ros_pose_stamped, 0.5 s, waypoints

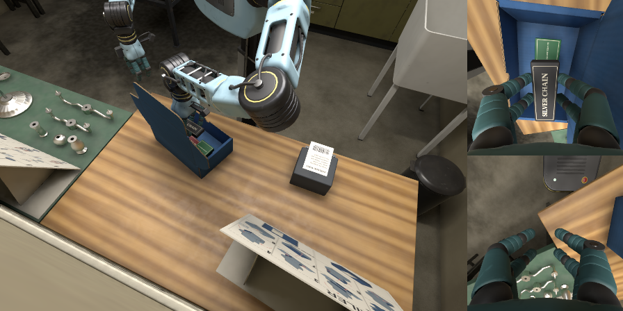R 332 -198 129, 0 0 -100, -2 100 0, 28, tips 19 -22 131, 19 22 131, -19 22 131, -19 -22 131. L 317 128 122, -1 1 -100, 96 26 0, 34, tips 19 25 130, 19 -25 130, -19 -25 131, -19 25 131. Base. Camera 532 641 776, -33 -43 -84, -80 60 0
right_pose: {position: {x: 0.3315, y: -0.1983, z: 0.1287}, orientation: {x: 0.009, y: -1.000, z: 0.000, w: 0.001}}
right_gripper: {position: 0.0280}
right_thumb: {thumb_x: 0.0186, thumb_y: -0.0222, thumb_z: 0.1307}
right_index: {index_x: 0.0186, index_y: 0.0221, index_z: 0.1308}
right_middle: {middle_x: -0.0186, middle_y: 0.0219, middle_z: 0.1307}
right_ring: {ring_x: -0.0186, ring_y: -0.0220, ring_z: 0.1307}
left_pose: {position: {x: 0.3174, y: 0.1281, z: 0.1223}, orientation: {x: -0.607, y: -0.794, z: -0.002, w: 0.006}}
left_gripper: {position: 0.0338}
left_thumb: {thumb_x: 0.0186, thumb_y: 0.0247, thumb_z: 0.1303}
left_index: {index_x: 0.0186, index_y: -0.0254, index_z: 0.1304}
left_middle: {middle_x: -0.0186, middle_y: -0.0252, middle_z: 0.1308}
left_ring: {ring_x: -0.0186, ring_y: 0.0249, ring_z: 0.1305}
base: {forward: 0.0000, left: 0.0000, turn_left: 0.000}

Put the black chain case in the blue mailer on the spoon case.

right_pose: {position: {x: 0.3308, y: -0.1980, z: 0.1293}, orientation: {x: 0.009, y: -1.000, z: 0.000, w: 0.000}}
right_gripper: {position: 0.0285}
right_thumb: {thumb_x: 0.0186, thumb_y: -0.0224, thumb_z: 0.1308}
right_index: {index_x: 0.0186, index_y: 0.0224, index_z: 0.1309}
right_middle: {middle_x: -0.0186, middle_y: 0.0223, middle_z: 0.1308}
right_ring: {ring_x: -0.0186, ring_y: -0.0224, ring_z: 0.1308}
left_pose: {position: {x: 0.3231, y: 0.1003, z: 0.0447}, orientation: {x: -0.641, y: -0.768, z: -0.003, w: 0.002}}
left_gripper: {position: 0.0189}
left_thumb: {thumb_x: 0.0186, thumb_y: 0.0129, thumb_z: 0.1267}
left_index: {index_x: 0.0186, index_y: -0.0058, index_z: 0.1243}
left_middle: {middle_x: -0.0186, middle_y: -0.0055, middle_z: 0.1243}
left_ring: {ring_x: -0.0186, ring_y: 0.0056, ring_z: 0.1245}
base: {forward: 0.0000, left: 0.0001, turn_left: 0.000}
